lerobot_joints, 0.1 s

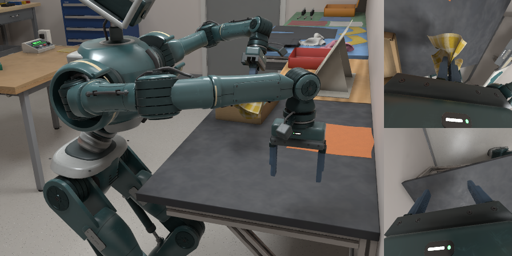R joints 105 27 -105 66 -75 88 -53, 578 -190 892, 0 0 -100, -100 -1 0, 90. L joints 111 79 -96 116 125 -83 37, 364 259 948, -2 -51 -86, -3 -86 51, 4. Torso joints 264. Base. Camera 683 -1078 1358, -35 86 -37, 93 36 -4
{"right_j1.pos": 104.6, "right_j2.pos": 27.5, "right_j3.pos": -104.8, "right_j4.pos": 66.4, "right_j5.pos": -75.2, "right_j6.pos": 88.1, "right_j7.pos": -53.3, "right_grip.pos": 82, "left_j1.pos": 110.9, "left_j2.pos": 78.9, "left_j3.pos": -95.8, "left_j4.pos": 116.1, "left_j5.pos": 124.8, "left_j6.pos": -83.1, "left_j7.pos": 37.0, "left_grip.pos": 4, "t1.pos": 263.6, "forward.pos": 0.0, "left.pos": 0.0, "turn_left.pos": 0.0}

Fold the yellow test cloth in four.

{"right_j1.pos": 104.7, "right_j2.pos": 27.5, "right_j3.pos": -104.8, "right_j4.pos": 66.4, "right_j5.pos": -75.1, "right_j6.pos": 88.2, "right_j7.pos": -53.3, "right_grip.pos": 82, "left_j1.pos": 111.2, "left_j2.pos": 70.6, "left_j3.pos": -97.1, "left_j4.pos": 115.6, "left_j5.pos": 123.4, "left_j6.pos": -77.4, "left_j7.pos": 43.5, "left_grip.pos": 2, "t1.pos": 262.5, "forward.pos": 0.0, "left.pos": 0.0, "turn_left.pos": 0.0}
